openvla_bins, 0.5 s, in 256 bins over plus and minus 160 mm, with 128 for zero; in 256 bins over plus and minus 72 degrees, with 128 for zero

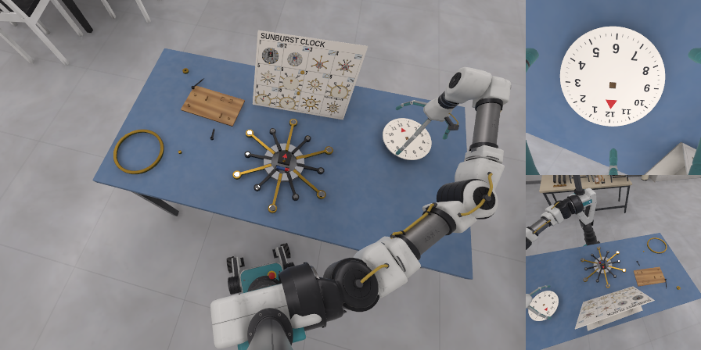R 609 -168 986, 0 36 93, -98 -18 8, 175, tips 0 -122 184, 106 61 184, -106 61 183. Base. Camera 1753, -1 -36 -93

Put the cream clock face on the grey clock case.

128 128 128 129 152 189 255 128 128 128 128 128 128 128 128 128 128 128 128
